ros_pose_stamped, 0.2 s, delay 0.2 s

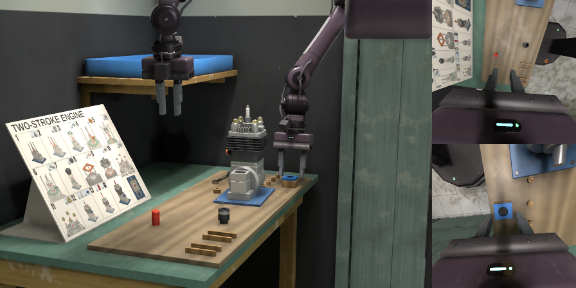R 354 -393 51, 0 14 -99, 100 -3 0, 53. L 522 118 293, 1 -11 -99, -100 -5 0, 26. Base. Camera -92 1473 475, 34 -92 -17, -94 -35 0
right_pose: {position: {x: 0.3540, y: -0.3927, z: 0.0506}, orientation: {x: -0.714, y: -0.696, z: -0.049, w: 0.048}}
right_gripper: {position: 0.0526}
left_pose: {position: {x: 0.5218, y: 0.1178, z: 0.2932}, orientation: {x: 0.725, y: -0.686, z: 0.039, w: 0.038}}
left_gripper: {position: 0.0262}
base: {forward: 0.0000, left: 0.0000, turn_left: 0.000}

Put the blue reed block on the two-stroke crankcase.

right_pose: {position: {x: 0.3539, y: -0.3919, z: 0.0488}, orientation: {x: -0.714, y: -0.696, z: -0.050, w: 0.047}}
right_gripper: {position: 0.0276}
left_pose: {position: {x: 0.5212, y: 0.1178, z: 0.2934}, orientation: {x: 0.725, y: -0.687, z: 0.039, w: 0.037}}
base: {forward: 0.0000, left: -0.0002, turn_left: 0.000}
